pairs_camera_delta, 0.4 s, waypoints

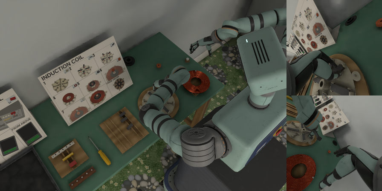R 296 -218 1315, 0 54 84, -96 -22 14, 81, tips 13 -10 103, 20 89 104, 5 90 105. L 85 -25 1394, 0 54 84, 99 10 -7, 5, tips 12 -27 104, 13 -51 105, 6 -37 58. Base. Camera 1960, 0 -53 -84

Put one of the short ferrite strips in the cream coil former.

R: position x=+0 y=+0 z=+0 rotation rx=+0.0 ry=+0.5 rz=+0.6 thumb thumb_x=+0 thumb_y=+0 thumb_z=+0 middle middle_x=+0 middle_y=+0 middle_z=+0 | L: position x=+2 y=+2 z=+6 rotation rx=+0.1 ry=-0.1 rz=-0.1 grip=-5 thumb thumb_x=+0 thumb_y=-2 thumb_z=-1 index index_x=+0 index_y=+2 index_z=-1 middle middle_x=+0 middle_y=+0 middle_z=+1 | base forward=+0 left=+0 turn_left=+0.0
